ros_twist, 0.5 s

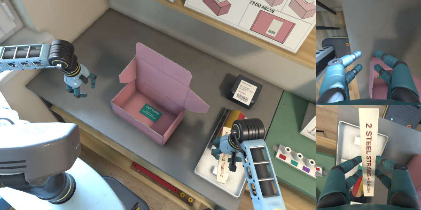R 449 -302 140, 1 -1 -100, -35 94 -1, 24, tips 18 -19 131, 19 21 131, -19 21 131, -19 -20 131. L 356 267 176, 14 0 -99, 99 1 14, 29, tips 19 22 131, 19 -23 131, -19 -22 131, -19 22 131. Base. Camera 89 -206 940, 42 23 -88, 56 -83 5

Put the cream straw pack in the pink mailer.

right_twist: {linear: {x: -0.034, y: 0.076, z: 0.008}, angular: {x: 0.01, y: 0.03, z: 0.68}}
right_gripper: {position: 0.010}
right_thumb: {thumb_x: 0.000, thumb_y: 0.000, thumb_z: 0.000}
right_index: {index_x: 0.000, index_y: 0.000, index_z: 0.000}
right_middle: {middle_x: 0.000, middle_y: 0.000, middle_z: 0.000}
right_ring: {ring_x: 0.000, ring_y: 0.000, ring_z: 0.000}
left_twist: {linear: {x: 0.000, y: 0.000, z: 0.000}, angular: {x: 0.00, y: 0.00, z: 0.00}}
left_gripper: {position: 0.029}
left_thumb: {thumb_x: 0.000, thumb_y: 0.000, thumb_z: 0.000}
left_index: {index_x: 0.000, index_y: 0.000, index_z: 0.000}
left_middle: {middle_x: 0.000, middle_y: 0.000, middle_z: 0.000}
left_ring: {ring_x: 0.000, ring_y: 0.000, ring_z: 0.000}
cmd_vel: {linear: {x: 0.000, y: 0.000}, angular: {z: 0.000}}
